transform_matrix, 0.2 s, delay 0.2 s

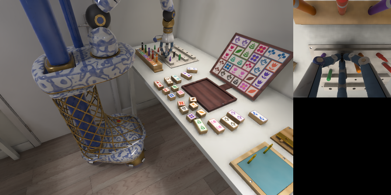R 474 50 851, 1 1 -100, 49 87 1, 7, tips 0 -12 146, 10 6 146, -10 6 146. Base. Camera -57 -796 1312, 31 69 -65, 91 -42 -2
matrix: -0.874 0.486 0.005 0.474 0.486 0.874 0.005 0.050 -0.002 0.007 -1.000 0.851; gripper: 0.007; thumb: 0.000 -0.012 0.146; index: 0.010 0.006 0.146; middle: -0.010 0.006 0.146
base: 0.000 0.000 0.000

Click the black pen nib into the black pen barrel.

matrix: -0.874 0.486 0.005 0.473 0.486 0.874 0.005 0.051 -0.002 0.007 -1.000 0.865; gripper: 0.013; thumb: 0.000 0.012 0.131; index: -0.018 -0.011 0.123; middle: 0.018 -0.010 0.123
